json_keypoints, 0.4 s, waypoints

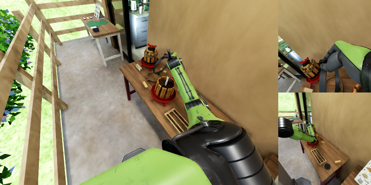R 673 -494 377, 89 10 -45, 13 -99 4, 0, tips 17 38 124, 17 59 125, 7 45 63, -10 43 56. Base. Head -23 53. Camera 120 -30 794, 56 -24 -80, -39 -92 0
{"arm": {"points": [566.3, -506.5, 431.3, 671.3, -484.3, 376.6, 673.9, -504.2, 377.4], "thumb": [16.5, 38.2, 124.0], "index": [16.5, 58.7, 125.5], "middle": [6.6, 44.6, 62.8], "ring": [-9.9, 42.7, 55.9]}, "base": [0.0, 0.0, 0.000], "head": [-0.400, 0.919]}

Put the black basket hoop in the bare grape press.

{"arm": {"points": [565.6, -474.0, 409.5, 665.0, -447.1, 347.0, 668.3, -466.8, 347.0], "thumb": [20.9, 65.0, 111.3], "index": [21.3, 31.0, 112.4], "ring": [-9.9, 42.4, 56.2]}, "base": [0.1, 0.0, 0.000], "head": [-0.385, 0.924]}
